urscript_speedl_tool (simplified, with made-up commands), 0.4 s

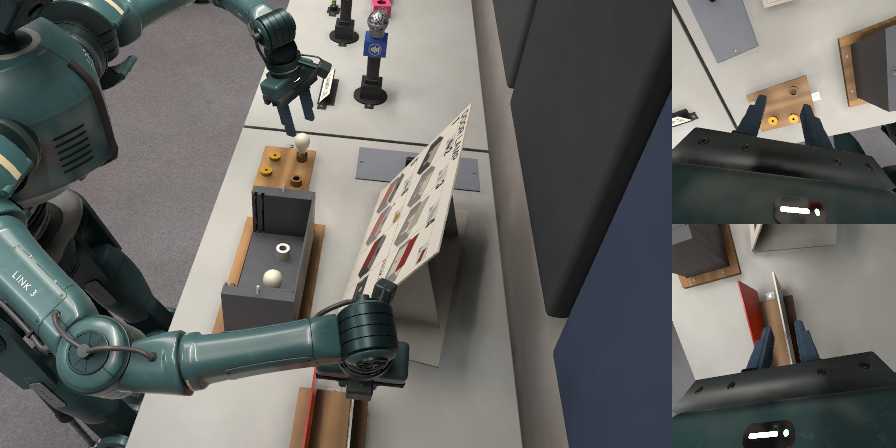R 71 768 525, 3 94 35, 100 1 -9, 30. L -34 761 1133, 23 97 2, -60 16 -78, 48. Base. Camera 927, 4 67 74, 100 -5 0

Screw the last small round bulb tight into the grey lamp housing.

right: speedl(in_tool([0.000, 0.000, 0.000, 0.00, 0.00, 0.00]), a=5)
right: rq_move(186)
left: speedl(in_tool([-0.102, -0.117, 0.092, -0.23, -0.45, -1.26]), a=5)
left: rq_move(143)
set_base([0.000, 0.000, 0.000])
